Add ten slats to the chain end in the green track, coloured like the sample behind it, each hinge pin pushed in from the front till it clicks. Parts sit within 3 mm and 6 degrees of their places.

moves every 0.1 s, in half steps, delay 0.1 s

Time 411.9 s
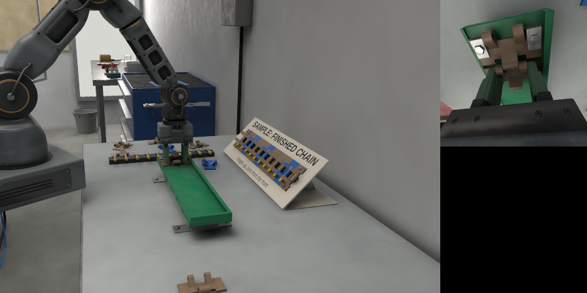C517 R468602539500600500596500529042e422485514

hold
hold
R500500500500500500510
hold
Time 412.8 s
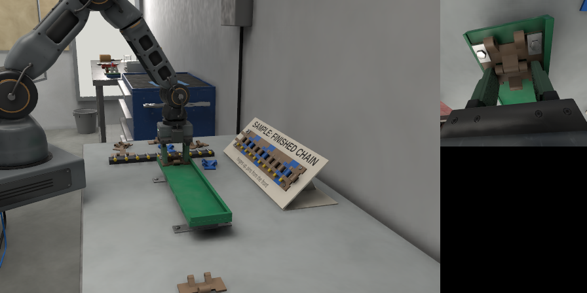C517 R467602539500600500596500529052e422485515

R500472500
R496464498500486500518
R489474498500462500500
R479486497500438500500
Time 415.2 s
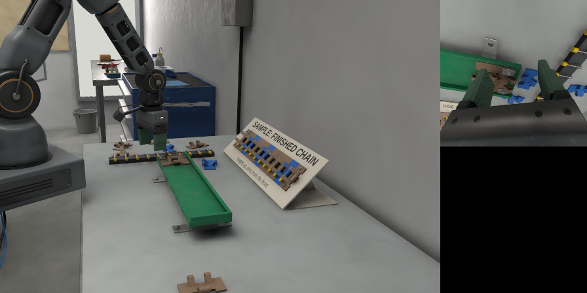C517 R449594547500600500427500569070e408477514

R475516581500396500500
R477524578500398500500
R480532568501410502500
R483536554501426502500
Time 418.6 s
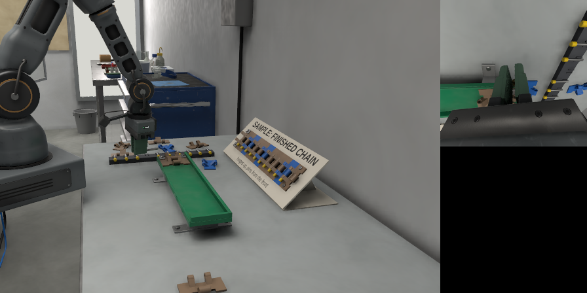C517 R441597539494599511452487587009e408475510

R518526491501520502500
R516518502
R512506504
R508500502
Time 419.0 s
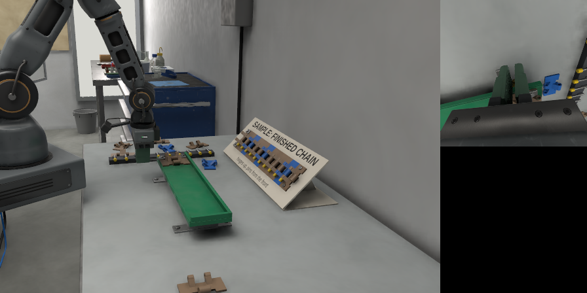C517 R444602536495599514472486595009e412477510

R508500502
R509500503
R509500503
R508500502
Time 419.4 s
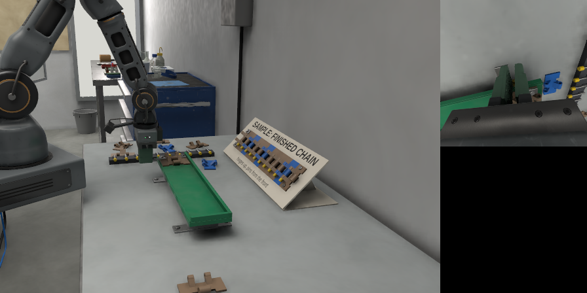C517 R446602537496599514471486595009e413478511

R508500502
hold
hold
hold
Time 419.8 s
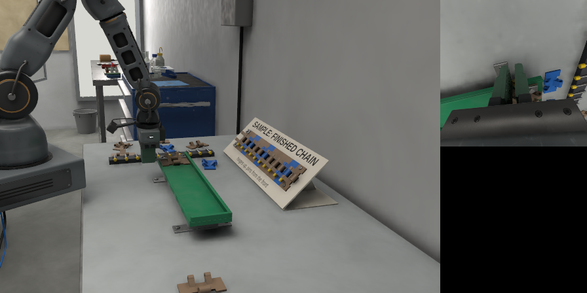C517 R448602537495599514471486595009e414478511

R507500503
R515500505
R523500506
R528498510
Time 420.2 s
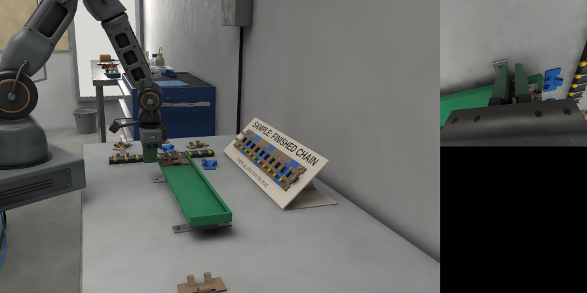C517 R450602538495599513471486595009e415479511

R531500511
R533500510
R533500510501500497500
R530500509
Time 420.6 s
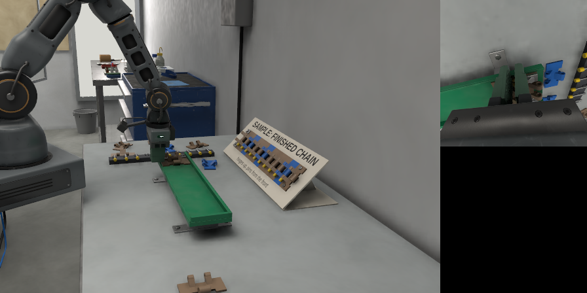C517 R455602539495599513471486595009e418481512

hold
hold
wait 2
R507498503
R501498502501500497510
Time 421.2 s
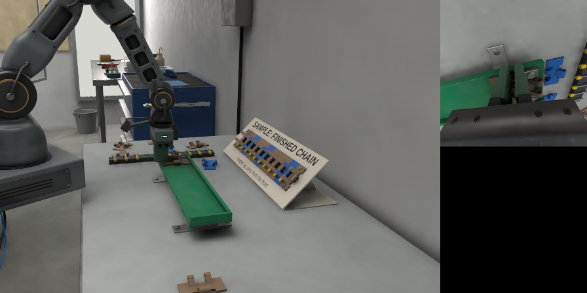C517 R457602540495599513471486595009e419482512

R498498501501500497509
hold
hold
hold
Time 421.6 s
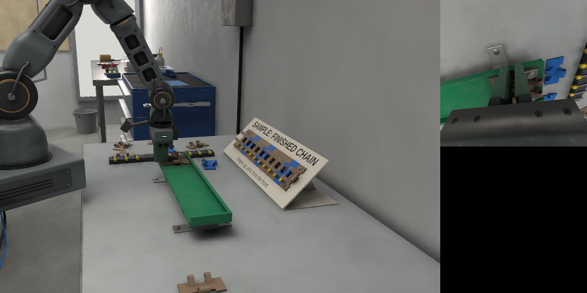C517 R457602540495599513471486595012e418481512

hold
R500500500500500500515
R500490500
R500480500
R499484498
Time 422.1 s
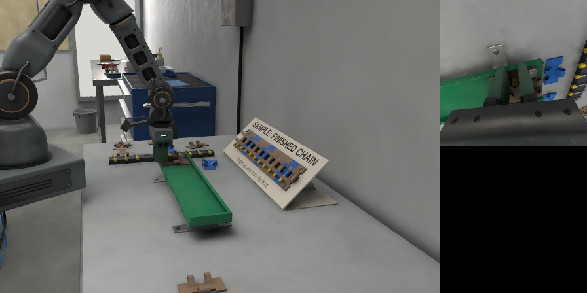C517 R457601540496599513471486595018e418481512

hold
R500500500
hold
hold
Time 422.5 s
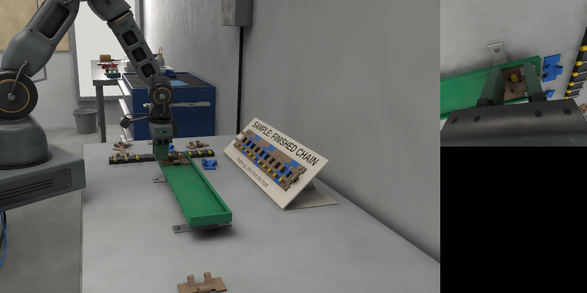C517 R456599540496599513471486595033e416480511

hold
R503488508500490500530
R505476516499474498500
R511470531496448498500
R517470544495424496500
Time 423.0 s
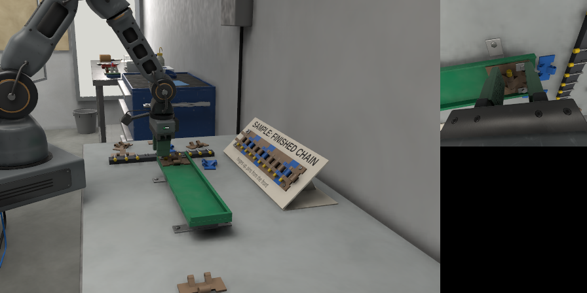C517 R457596542495599512459487590039e415479511

R521476553494410494500
R521482558493406493500
R522492559494404492500
R521506558497404492500
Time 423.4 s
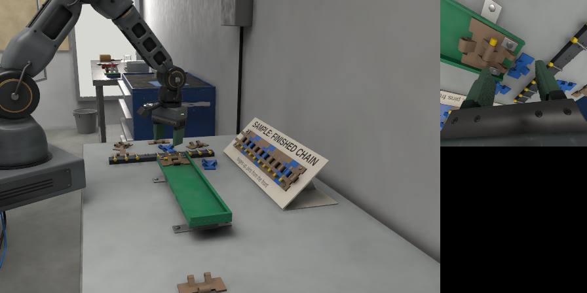C517 R462591554494600503411493546063e415481517

R522530555500408493500
R520550552500416493500
R515566538501438494500
R510568522502464496500
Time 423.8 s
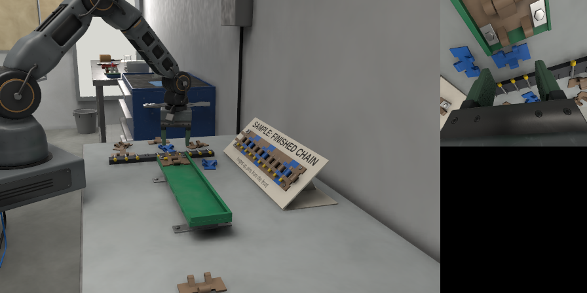C517 R466598565499600499401498483063e419489525

R506554508502486499500
R501536502502496499500
R500518500
hold
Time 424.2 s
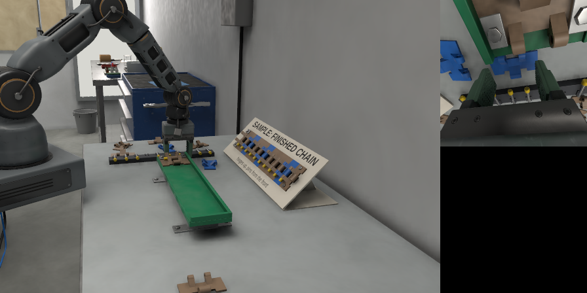C517 R467609567500600500404500472063e424496530

hold
hold
R500514500500500500494
R500528500500500500490
R500530500
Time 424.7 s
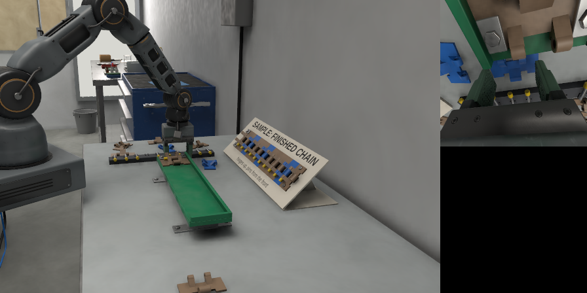C517 R467611567500600500404500473062e424497531

R500520500500500500460
R500510500500500500460
R500502500500500500460
R500500500500500500490
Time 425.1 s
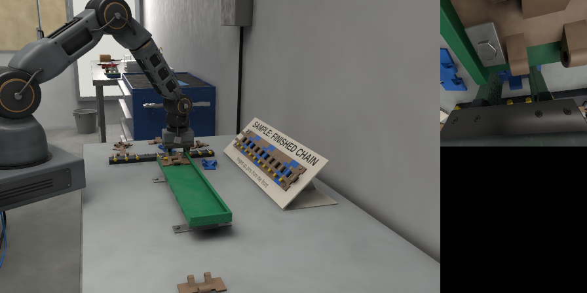C517 R467615567500600500404500473042e426500532

R500498500500500500490
R500478500500500500490
R502452499500502500500
R501418497499508498500
R501396490500520500500
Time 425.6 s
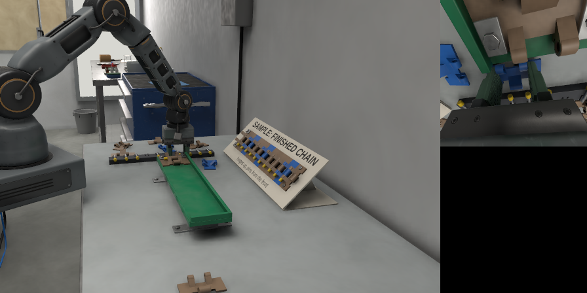C517 R467610567500600500404500473042e424497530

R502404474500552500500
R506432458500586500500
R507460452498602501500
R504480452498606501500
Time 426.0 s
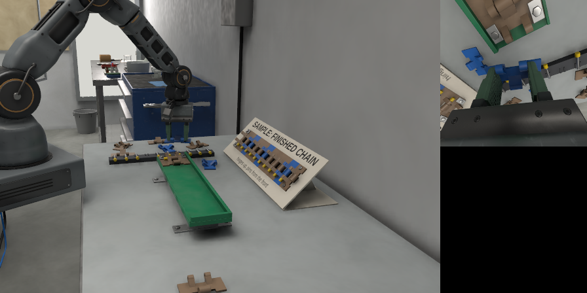C517 R468591562501600500400501510042e417485522

R504492452500606500500
R504498452500606500500
R504502452500606500500
R506506451500606500500
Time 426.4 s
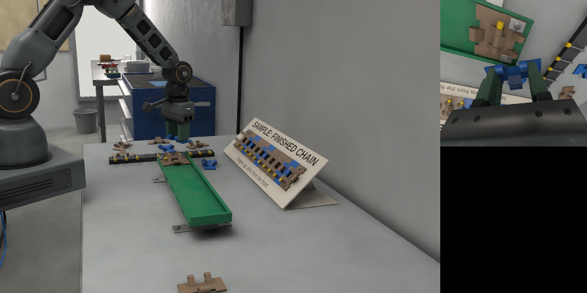C517 R468588551500600500436500577042e416482517

R506508451500604500500
R504512452498604501500
R505514453498606501500
R507516452499606498500
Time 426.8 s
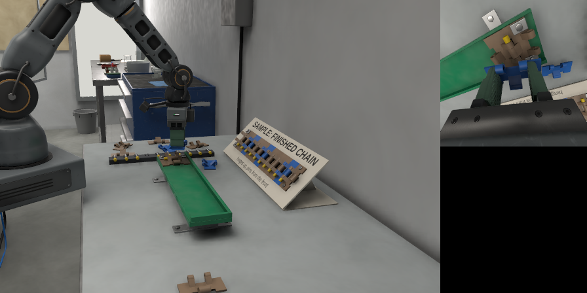C517 R469590541500600500508500600042e417481512

R506518451499606498500
R505518453500602500500
R504520459500590500500
R504520466500574500500
